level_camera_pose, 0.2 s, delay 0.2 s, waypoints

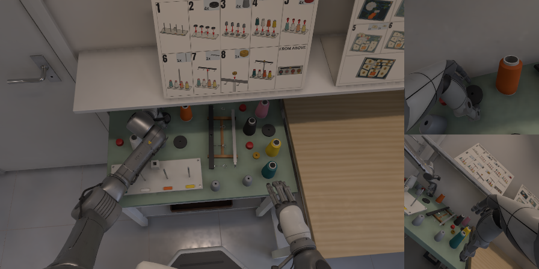R 219 937 187, -5 84 54, -22 -54 81, 104, tips 9 -10 133, 25 112 135, 7 113 135, -11 113 131. L -161 1135 593, 34 94 9, 26 0 -97, 42, tips 12 -11 130, 16 -91 131, 7 -47 80, -11 -43 71. Base. Camera 1884, 0 91 41, 100 0 0
R555734297495584554478446581104t500500500i500500500m500500500r500500500 L460784398534594509526500403042t500500500i500500500m500500500r500500500 B500500500

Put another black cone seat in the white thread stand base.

L459786398533594508526500403023t503487492i501515492m500500499 B500500499
